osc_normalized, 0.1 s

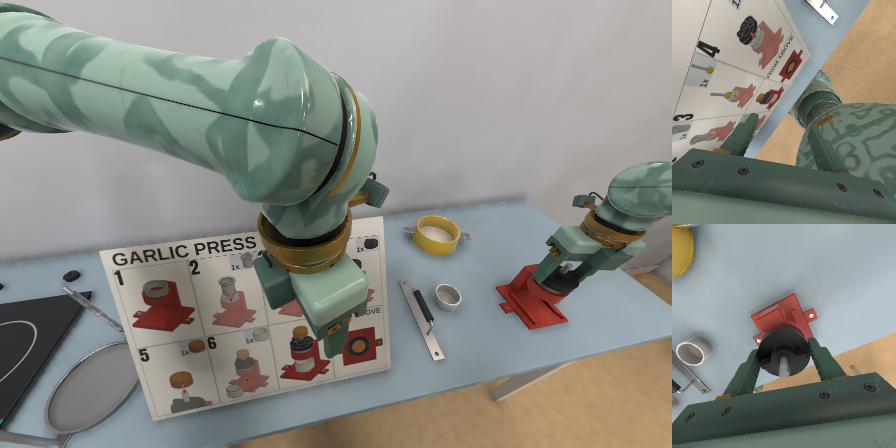R 487 -437 111, 1 0 -100, 2 -100 0, 64. L 300 36 250, 0 0 -100, -82 -58 0, 70. Base. Head 4 41. Camera 169 5 510, 75 5 -66, 6 -100 0

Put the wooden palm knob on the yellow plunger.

[0.000, -0.001, -0.002, 0.001, 0.003, -0.320, -0.06, 0.000, 0.000, 0.000, 0.000, 0.000, 0.000, -0.27, 0.000, 0.000, 0.000, 0.000, 0.000]
